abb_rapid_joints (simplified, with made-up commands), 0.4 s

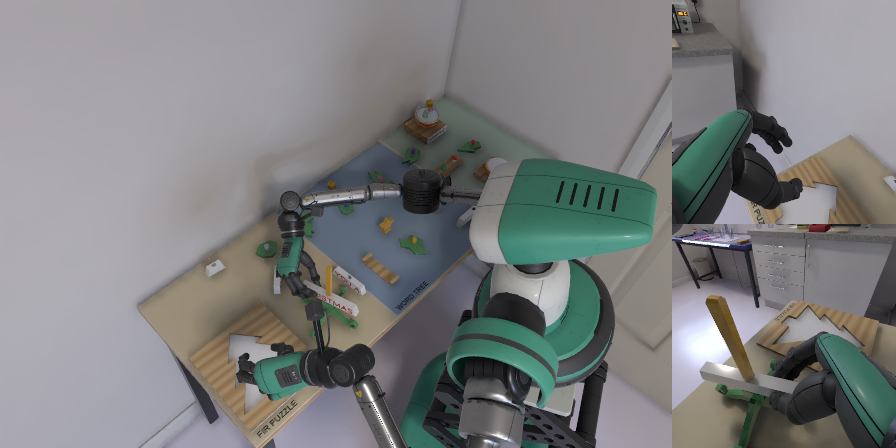R joints 88 2 -68 41 -62 89 146, 518 91 86, -62 9 -78, 11 99 2, 11, tips 15 32 124, 24 58 125, 7 58 126, -10 43 56, -22 41 51. L joints -28 76 72 134 66 -77 100, 482 369 283, 58 -41 -70, -58 -81 0, 40, tips 15 -19 124, 24 -74 125, 7 -74 125, -10 -40 66, -21 -39 60. Torso joints 174. Base. Camera 168 723 1235, 26 -57 -78, -91 -42 0
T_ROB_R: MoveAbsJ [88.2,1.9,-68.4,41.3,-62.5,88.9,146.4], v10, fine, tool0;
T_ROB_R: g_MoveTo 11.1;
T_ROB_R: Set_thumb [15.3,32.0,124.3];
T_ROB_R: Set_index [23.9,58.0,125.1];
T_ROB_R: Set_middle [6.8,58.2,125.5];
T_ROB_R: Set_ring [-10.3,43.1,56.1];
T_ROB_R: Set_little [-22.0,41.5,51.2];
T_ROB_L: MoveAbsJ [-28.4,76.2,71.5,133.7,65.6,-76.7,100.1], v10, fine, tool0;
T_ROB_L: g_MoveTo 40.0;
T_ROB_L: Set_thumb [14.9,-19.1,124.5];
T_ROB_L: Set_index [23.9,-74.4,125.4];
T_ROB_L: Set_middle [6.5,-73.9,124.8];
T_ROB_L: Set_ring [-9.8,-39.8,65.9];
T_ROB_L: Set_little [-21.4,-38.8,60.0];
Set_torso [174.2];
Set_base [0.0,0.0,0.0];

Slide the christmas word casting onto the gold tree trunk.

T_ROB_R: MoveAbsJ [88.0,2.0,-68.5,41.5,-62.5,88.7,146.3], v10, fine, tool0;
T_ROB_R: g_MoveTo 0.0;
T_ROB_R: Set_thumb [16.2,46.5,120.0];
T_ROB_R: Set_index [22.5,50.2,122.9];
T_ROB_R: Set_middle [6.2,51.9,123.1];
T_ROB_R: Set_ring [-10.5,43.3,55.9];
T_ROB_R: Set_little [-21.6,41.4,51.1];
T_ROB_L: g_MoveTo 39.6;
T_ROB_L: Set_thumb [15.2,-19.4,124.6];
T_ROB_L: Set_index [23.5,-74.6,125.1];
T_ROB_L: Set_middle [6.6,-73.6,124.8];
T_ROB_L: Set_ring [-9.8,-39.8,65.7];
T_ROB_L: Set_little [-21.1,-38.8,60.0];
